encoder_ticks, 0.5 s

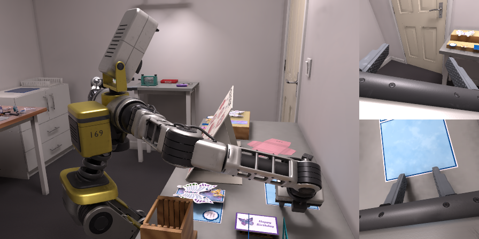R joints 69 103 -86 70 -36 72 -91, 325 -595 16, 48 46 -74, 70 -72 0, 50. L joints -5 43 71 107 -82 79 -54, 348 538 219, 96 -26 -7, -27 -90 -34, 110. Torso joints 284. Base. Camera -339 -1056 488, 51 81 -28, 84 -54 -2
2828,3220,1071,2840,1638,2867,1009,50,1992,2540,2860,3261,1117,2950,1438,110,284,0,0,2048

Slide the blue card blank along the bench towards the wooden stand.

2823,3191,1086,2904,1630,2801,1064,50,1992,2541,2858,3262,1116,2949,1440,110,284,0,0,2048
